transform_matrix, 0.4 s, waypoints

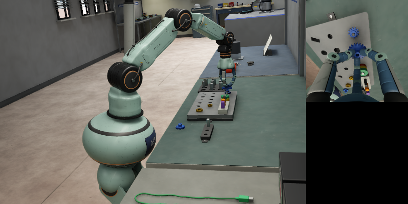R 375 489 75, -1 -1 -100, 73 -69 0, 13, tips 0 -13 147, 14 8 147, -12 7 146. Base. Camera 515 -1375 572, -28 92 -29, 96 26 -11
matrix: 0.687 0.726 -0.005 0.375 0.726 -0.687 -0.010 0.489 -0.011 0.003 -1.000 0.075; gripper: 0.013; thumb: 0.000 -0.013 0.147; index: 0.014 0.008 0.147; middle: -0.012 0.007 0.146
base: 0.000 0.000 0.000

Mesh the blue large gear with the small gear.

matrix: 0.688 0.726 -0.006 0.373 0.726 -0.688 -0.005 0.492 -0.008 -0.001 -1.000 0.067; gripper: 0.000; thumb: 0.001 -0.004 0.143; index: 0.002 0.000 0.141; middle: -0.003 0.002 0.142
